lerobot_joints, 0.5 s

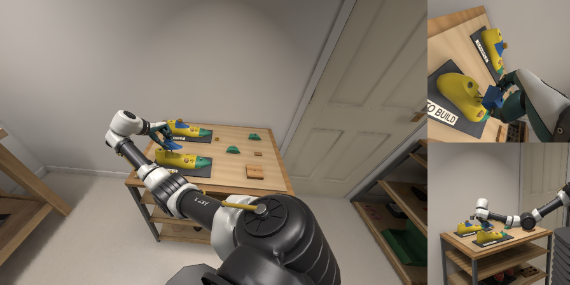R joints 52 7 57 -46 -102 31, 544 -429 953, -49 -28 -83, 50 -87 1, 33, tips 15 21 125, 24 72 125, 6 66 125, -10 43 56, -22 42 51. Torso joints 324. Base. Head -56 38. Camera 67 -75 1435, 41 -65 -64, -82 -57 4
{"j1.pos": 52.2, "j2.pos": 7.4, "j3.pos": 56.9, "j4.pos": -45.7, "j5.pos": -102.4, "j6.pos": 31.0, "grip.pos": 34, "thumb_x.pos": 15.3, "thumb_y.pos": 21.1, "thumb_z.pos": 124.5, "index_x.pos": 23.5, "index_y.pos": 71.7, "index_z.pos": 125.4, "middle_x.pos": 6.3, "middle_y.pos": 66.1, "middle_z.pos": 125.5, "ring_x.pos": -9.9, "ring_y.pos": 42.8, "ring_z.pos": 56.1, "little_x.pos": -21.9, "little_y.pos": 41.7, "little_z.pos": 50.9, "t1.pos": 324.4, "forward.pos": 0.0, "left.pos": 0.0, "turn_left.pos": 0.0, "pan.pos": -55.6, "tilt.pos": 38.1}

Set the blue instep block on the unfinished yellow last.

{"j1.pos": 51.6, "j2.pos": 7.5, "j3.pos": 56.5, "j4.pos": -45.0, "j5.pos": -101.8, "j6.pos": 32.3, "grip.pos": 19, "thumb_x.pos": 16.7, "thumb_y.pos": 40.9, "thumb_z.pos": 119.5, "index_x.pos": 22.5, "index_y.pos": 61.9, "index_z.pos": 123.4, "middle_x.pos": 5.8, "middle_y.pos": 56.2, "middle_z.pos": 122.1, "ring_x.pos": -10.0, "ring_y.pos": 43.1, "ring_z.pos": 56.1, "little_x.pos": -21.2, "little_y.pos": 40.9, "little_z.pos": 51.4, "t1.pos": 324.4, "forward.pos": 0.0, "left.pos": 0.0, "turn_left.pos": 0.0, "pan.pos": -55.6, "tilt.pos": 38.1}
